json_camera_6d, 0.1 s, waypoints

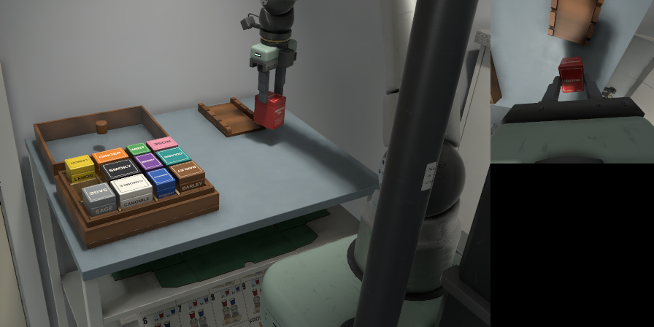R 59 -160 1268, -4 86 51, 66 -36 66, 45. Base. Camera 620, 4 -86 -50
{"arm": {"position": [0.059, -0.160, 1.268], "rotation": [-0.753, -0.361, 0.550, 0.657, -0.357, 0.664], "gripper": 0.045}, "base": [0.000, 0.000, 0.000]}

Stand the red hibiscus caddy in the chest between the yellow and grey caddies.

{"arm": {"position": [0.051, -0.184, 1.245], "rotation": [-0.748, -0.358, 0.559, 0.662, -0.353, 0.661], "gripper": 0.034}, "base": [0.000, 0.001, 0.000]}
